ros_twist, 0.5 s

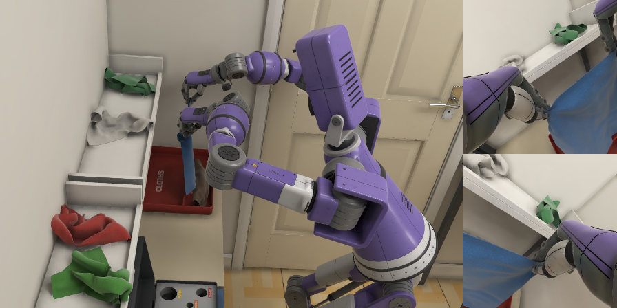R 606 -335 319, 25 -9 -96, 97 0 25, 0, tips 15 39 125, 23 49 125, 8 50 126, -10 43 56. L 566 -149 309, 27 -14 -95, -96 0 -27, 0, tips 15 -41 125, 25 -49 125, 7 -46 125, -10 -43 56. Base. Camera 242 1267 1305, 10 -80 -59, -98 -19 9

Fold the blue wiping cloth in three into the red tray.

right_twist: {linear: {x: 0.010, y: -0.002, z: 0.016}, angular: {x: 0.00, y: -0.17, z: 0.00}}
right_gripper: {position: 0.000}
right_thumb: {thumb_x: 0.000, thumb_y: 0.000, thumb_z: 0.000}
right_index: {index_x: 0.000, index_y: 0.000, index_z: 0.000}
right_middle: {middle_x: 0.000, middle_y: 0.000, middle_z: 0.000}
right_ring: {ring_x: 0.000, ring_y: 0.000, ring_z: 0.000}
left_twist: {linear: {x: 0.011, y: 0.002, z: 0.001}, angular: {x: 0.00, y: -0.16, z: 0.00}}
left_gripper: {position: 0.000}
left_thumb: {thumb_x: 0.000, thumb_y: 0.000, thumb_z: 0.000}
left_index: {index_x: 0.000, index_y: 0.000, index_z: 0.000}
left_middle: {middle_x: 0.000, middle_y: 0.000, middle_z: 0.000}
left_ring: {ring_x: 0.000, ring_y: 0.000, ring_z: 0.000}
cmd_vel: {linear: {x: 0.000, y: 0.000}, angular: {z: 0.000}}
